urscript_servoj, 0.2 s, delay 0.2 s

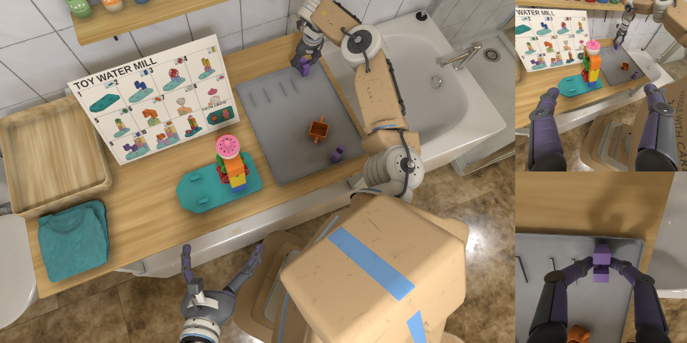R joints 104 62 -136 43 -66 27 -153, 349 -685 892, 5 -5 -100, -67 -74 0, 18, tips 0 -17 146, 0 17 146. L joints 98 32 -40 144 -74 5 -116, 275 14 1215, 25 -82 -52, -89 -40 21, 126, tips 0 75 146, 0 -74 147. Torso joints 508. Base. Camera 185 41 1880, 14 -29 -95, -90 -43 0
servoj([1.8215, 1.0906, -2.3678, 0.7464, -1.1471, 0.4696, -2.6654]) # right
rq_move(219) # right
set_thumb([0.000, -0.017, 0.146]) # right
set_index([0.000, 0.017, 0.146]) # right
servoj([1.7068, 0.5606, -0.7014, 2.5090, -1.2841, 0.0863, -2.0172]) # left
rq_move(0) # left
set_thumb([0.000, 0.075, 0.146]) # left
set_index([0.000, -0.074, 0.147]) # left
set_torso([0.508])
set_base([0.000, 0.000, 0.0000])

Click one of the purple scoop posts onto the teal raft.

servoj([1.8396, 1.0672, -2.3904, 0.7055, -1.1682, 0.4974, -2.6874]) # right
rq_move(255) # right
set_thumb([0.000, 0.016, 0.126]) # right
set_index([0.000, -0.028, 0.115]) # right
set_base([0.000, 0.000, 0.0005])
